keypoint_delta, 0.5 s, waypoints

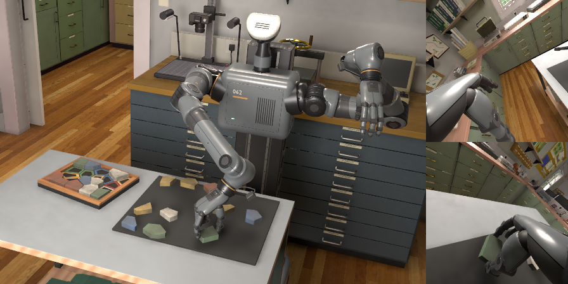R 41 939 1349, -2 100 -1, -92 -2 -39, 36, tips 16 10 124, 27 80 125, 6 44 68, -13 40 60. L 508 607 1493, 0 100 0, 1 0 100, 96, tips 17 13 122, 29 -106 123, 6 -107 125, -18 -107 121. Base. Camera 990, 3 42 91, 100 -6 0

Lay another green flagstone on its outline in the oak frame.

R468478524491500486513501516t501508500i499492499m500500496r500501497 L500500500 B500500500
